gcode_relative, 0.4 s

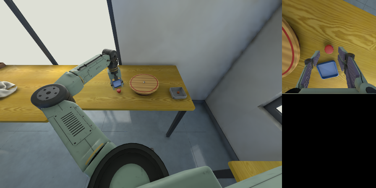R 811 25 74, 0 0 -100, -10 99 0, 54. Base. Camera 233 -19 580, 65 -17 -74, -24 -97 0

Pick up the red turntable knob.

G91 G1 X0.3 Y-0.7 Z-30.0
